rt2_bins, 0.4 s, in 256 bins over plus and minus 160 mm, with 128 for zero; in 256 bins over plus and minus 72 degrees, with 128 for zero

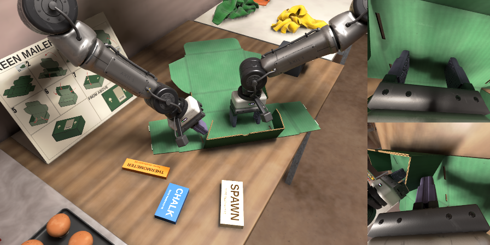R 278 -151 853, 6 66 -75, -7 -74 -67, 0. L 242 5 815, 0 0 -100, -9 -100 0, 69. Base. Camera 883 -360 1476, -71 18 -69, 26 97 -1

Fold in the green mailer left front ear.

0 145 149 119 128 127 128 254 128 128 128 128 128 128 66 128 128 128
